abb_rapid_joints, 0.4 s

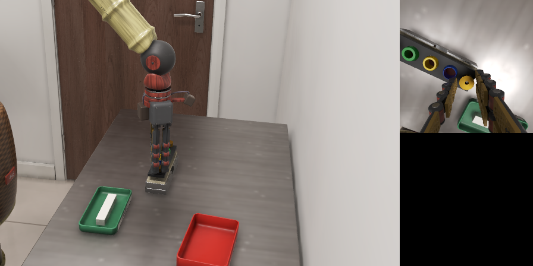R joints 8 24 27 84 0 44 146, 644 -88 91, 1 0 -100, 44 -90 1, 33. Torso joints 243. Camera 821 -1220 747, -6 89 -45, 99 9 5
MoveAbsJ [8.1,24.1,27.1,84.1,-0.2,43.9,146.1], vmax, fine, tool0;
g_MoveTo 32.6;
Set_torso [242.7];

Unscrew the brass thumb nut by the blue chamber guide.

MoveAbsJ [8.1,24.2,27.1,84.0,-0.4,43.9,164.7], vmax, fine, tool0;
g_MoveTo 20.6;
